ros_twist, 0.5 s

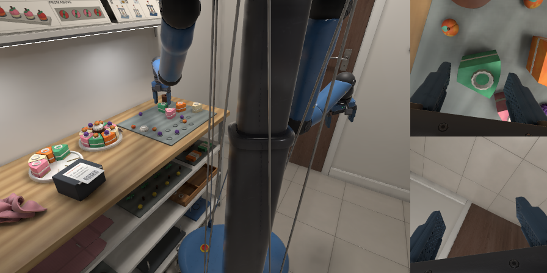R 281 -495 94, 21 -29 -93, 3 96 -29, 94. L 631 368 65, 0 0 -100, -32 -95 0, 71. Base. Camera -695 181 603, 86 -4 -51, -5 -100 0

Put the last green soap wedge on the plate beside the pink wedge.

right_twist: {linear: {x: 0.000, y: 0.000, z: 0.000}, angular: {x: 0.00, y: 0.00, z: 0.00}}
right_gripper: {position: 0.094}
left_twist: {linear: {x: 0.000, y: 0.000, z: -0.033}, angular: {x: 0.00, y: 0.00, z: 0.00}}
left_gripper: {position: 0.049}
cmd_vel: {linear: {x: 0.000, y: 0.000}, angular: {z: 0.000}}
